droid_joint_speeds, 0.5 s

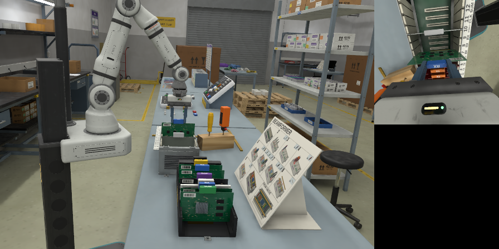R joints 12 11 134 0 34 -78, 407 -74 183, 0 0 -100, -91 42 0, 49. Torso joints 594. Base. Camera -250 -1379 549, 46 85 -26, 88 -46 5

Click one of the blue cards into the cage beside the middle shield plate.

[0.00, 0.19, 0.05, 0.00, -0.25, 0.00, 0.64, 0.000, 0.000, 0.000, 0.000]
